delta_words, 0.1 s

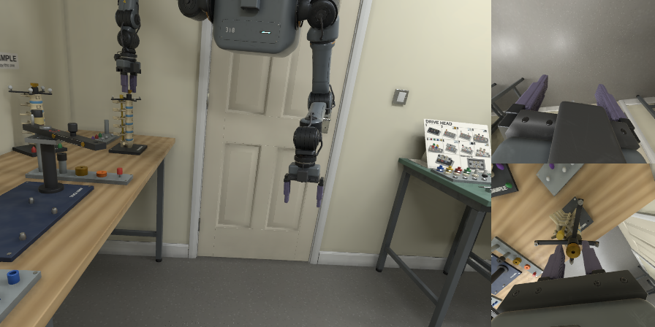R -509 113 1320, 0 100 0, 44 0 90, 35. L 230 371 875, 10 99 -3, -93 11 34, 94. Base. Camera 1213, 3 29 96, 99 -11 0

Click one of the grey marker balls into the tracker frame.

R away 1 ccw 26 L right 0 B500500500
